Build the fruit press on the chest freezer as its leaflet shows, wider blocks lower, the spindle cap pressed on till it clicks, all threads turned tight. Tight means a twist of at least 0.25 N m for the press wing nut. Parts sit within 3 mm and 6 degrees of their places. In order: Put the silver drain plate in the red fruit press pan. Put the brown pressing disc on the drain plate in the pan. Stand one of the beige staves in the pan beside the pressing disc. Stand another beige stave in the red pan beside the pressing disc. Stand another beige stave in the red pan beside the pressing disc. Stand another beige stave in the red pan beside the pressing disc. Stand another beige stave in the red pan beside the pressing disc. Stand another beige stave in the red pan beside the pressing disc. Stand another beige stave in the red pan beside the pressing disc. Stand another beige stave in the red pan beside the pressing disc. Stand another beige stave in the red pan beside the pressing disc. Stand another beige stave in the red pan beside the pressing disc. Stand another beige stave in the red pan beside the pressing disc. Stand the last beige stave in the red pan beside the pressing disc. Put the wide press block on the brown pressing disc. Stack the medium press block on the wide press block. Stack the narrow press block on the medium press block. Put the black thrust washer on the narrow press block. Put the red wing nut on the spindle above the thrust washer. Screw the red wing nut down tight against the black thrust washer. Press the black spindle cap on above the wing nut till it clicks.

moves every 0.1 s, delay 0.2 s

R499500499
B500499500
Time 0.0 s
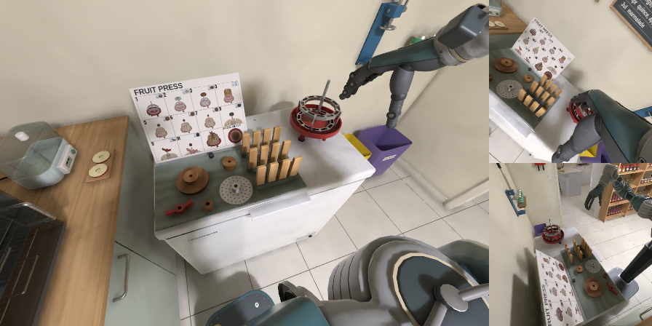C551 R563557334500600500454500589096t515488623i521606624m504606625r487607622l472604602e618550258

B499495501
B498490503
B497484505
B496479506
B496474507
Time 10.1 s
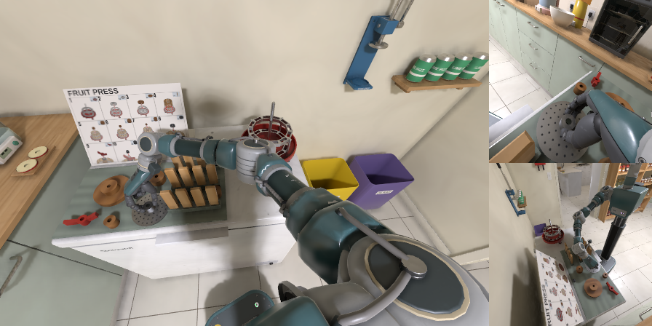C551 R416644320514595471412499453023t515528624i524566625m506567625r491540563l479539557e506588323

R499467498t501514496l501501498
R499466498t501516495i499492498m501492497r500500497l500500498
R500475498t502518494i499491497m501491496r500501497l500500498
R500488499t502519494i498490497m500490496l500500498
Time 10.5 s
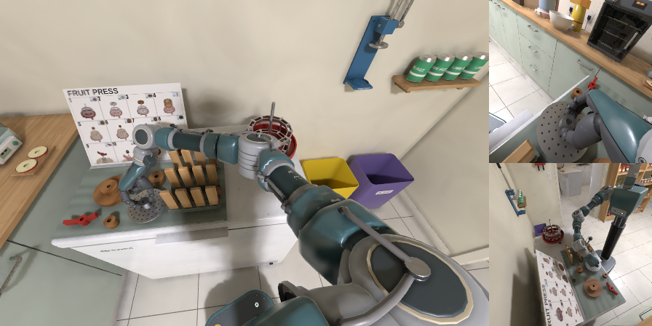C551 R416633320514595472412499453023t515528624i524566625m506567625r490540560l479540555e508584326

R500497499r500501497l500501498
Rl500501498
hold
Rt501519494r499501499l500501499
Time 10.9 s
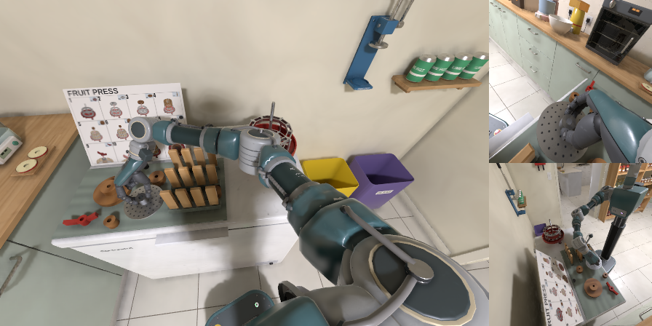C551 R416630320514595472412499453023t516528624i523566625m506567625r490541557l478541552e508583326

R499497498
R499485498
R501470499e501484506
R506453503500501500500e507475510
R512441507500503500500e513471512
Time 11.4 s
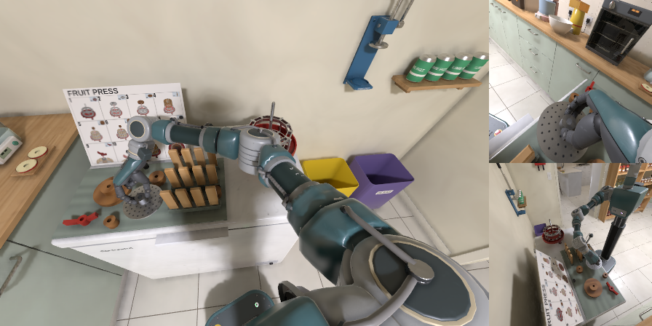C551 R416626320514595472412499453023t515528624i523566625m506567625r490542556l478542551e509580327

R521437512500505500500
R530441517500507500500
R539448523500509500500
R545454527500510500500e542479509
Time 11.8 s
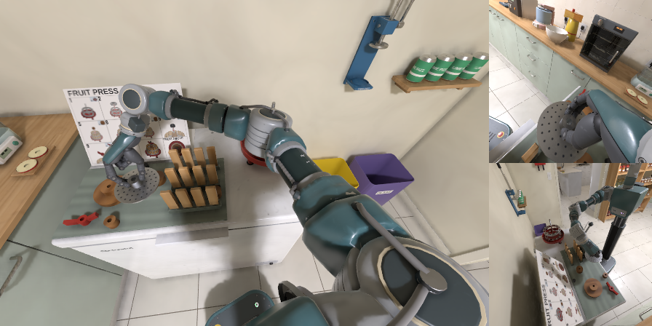C551 R423602325513595471410499457023t515528624i523566625m506567625r490542556l478542551e518568333

R549460530500511500500e547482505
R552466531500511500500e545487502
R554472532500511500500e545488499
R555476534500512500500e544491496
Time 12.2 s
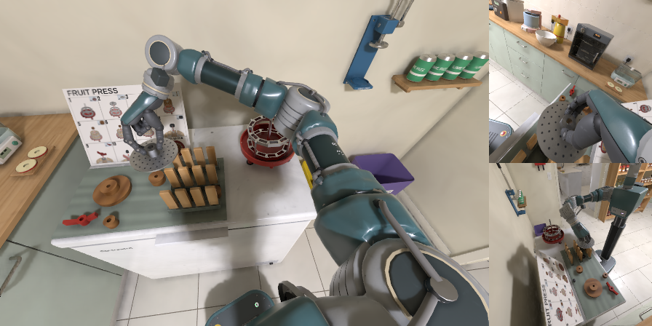C551 R443583337507595470404499472023t515528624i523566625m506567625r490542556l478542551e538561335

R556478535501512500500e543492493
R557482534501512500500e541492491
R558485534501511500500
R558487535500511500500
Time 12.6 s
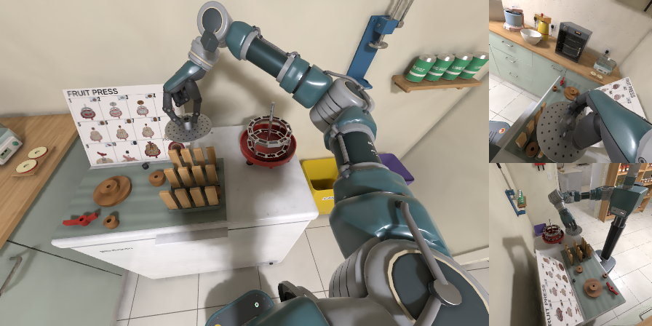C551 R466574352502595470401498489023t515528624i523566625m506567625r490542556l478542551e557557332

R558491536500511500500
R558494536501510500500
R559498535501508499500e518494493
R559502535501507499500e512494494
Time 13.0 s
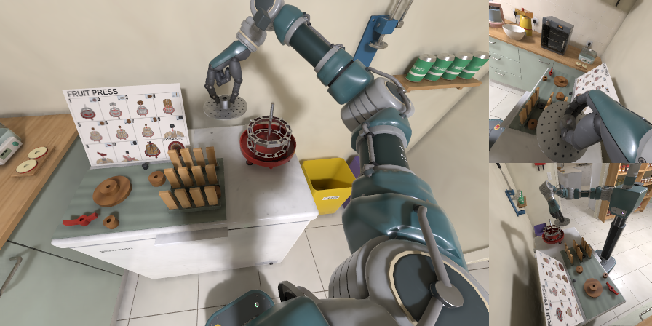C551 R491569369496596471400497506023t515528624i523566625m506567625r490542556l478542551e569556328

R556508533500505499500e504498498
R549515530500503499500e498500501
R532520520e497502501
R516520509
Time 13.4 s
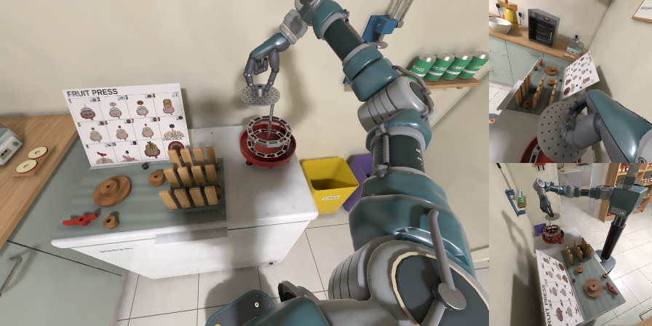C551 R516572384493596472401497516023t515528624i523566625m506567625r490542556l478542551e572554326

R505513501
R500504498501500500500
Rt500519494r500501499
R499498498
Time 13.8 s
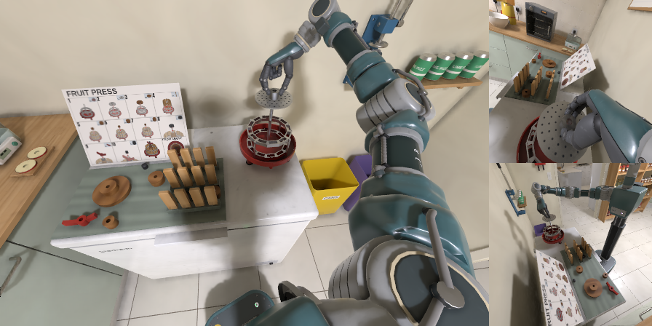C551 R522579389493596472401498516023t515528624i523566625m506567625r490542556l478542551e572556326

hold
hold
hold
hold
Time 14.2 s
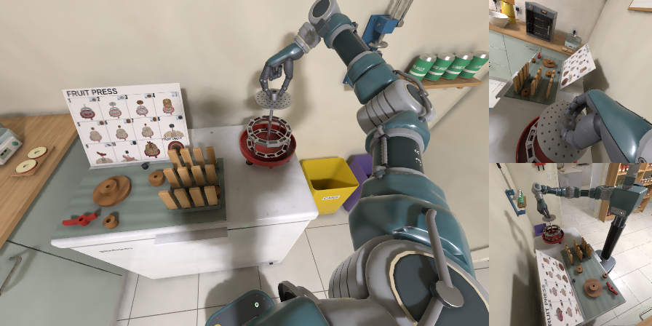C551 R522579389493596472401498516023t515528624i523566625m506567625r490543556l478542551e572556326

hold
hold
R499498497
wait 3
R499501498
R499504498
R499505498
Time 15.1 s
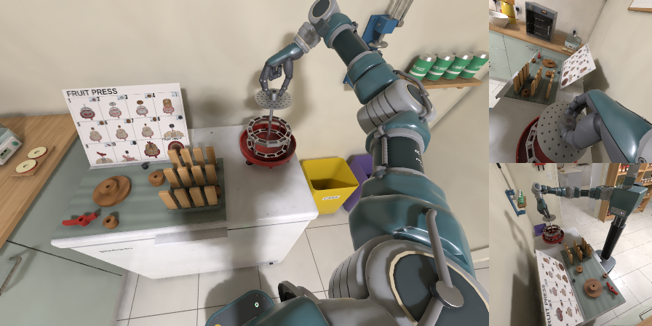C551 R522579389493596472401498516023t515528624i523566625m506567625r490543556l478542551e573556326

R499505497
R499506497
R500508498
R500517498
